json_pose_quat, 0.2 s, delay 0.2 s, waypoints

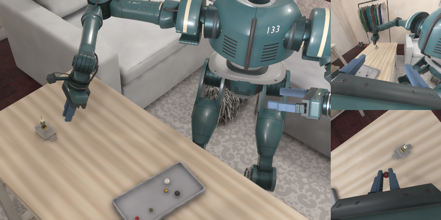R 405 -550 131, 27 -31 -91, -76 -65 0, 16. L 377 102 335, -20 -95 -24, -90 28 -33, 110. Base. Camera 1274 7 1119, -69 -18 -70, -25 97 0
{"right": {"position": [0.405, -0.550, 0.131], "rotation": [0.088, 0.888, -0.409, 0.193], "gripper": 0.016}, "left": {"position": [0.377, 0.102, 0.335], "rotation": [0.404, 0.380, -0.690, 0.465], "gripper": 0.110}, "base": [0.000, 0.000, 0.000]}

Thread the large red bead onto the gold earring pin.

{"right": {"position": [0.395, -0.599, 0.127], "rotation": [0.106, 0.856, -0.471, 0.184], "gripper": 0.013}}
